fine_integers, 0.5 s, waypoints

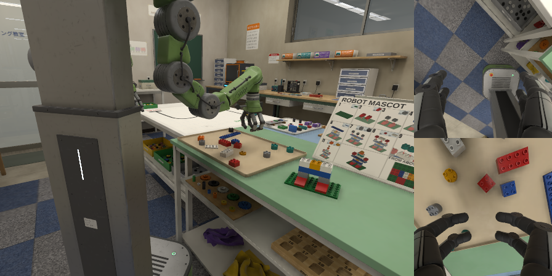R 420 -435 90, 2 -4 -100, 82 57 -1, 42, tips 18 -30 131, 18 28 130, -18 28 130, -18 -28 130. L 397 230 157, 0 0 -100, 0 -100 0, 126, tips 18 74 147, 18 -74 147, -18 -74 147, -18 74 147. Base. Camera -630 -495 369, 92 25 -30, 27 -96 1
42021,-43542,8956,14337,27586,-448,4238,1824,-3027,13082,1842,2811,13021,-1842,2820,13021,-1842,-2825,13014,39675,22973,15652,-31392,14,8,12610,1842,7400,14657,1842,-7408,14653,-1842,-7408,14653,-1842,7407,14654,0,0,0

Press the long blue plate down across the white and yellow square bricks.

57479,-30823,6155,8020,30345,-53,4115,1824,-2840,13031,1842,2847,13005,-1842,2911,13029,-1842,-2912,13052,39686,22997,15635,-31406,13,-3,12610,1842,7400,14657,1842,-7408,14653,-1842,-7408,14653,-1842,7407,14654,0,3,1
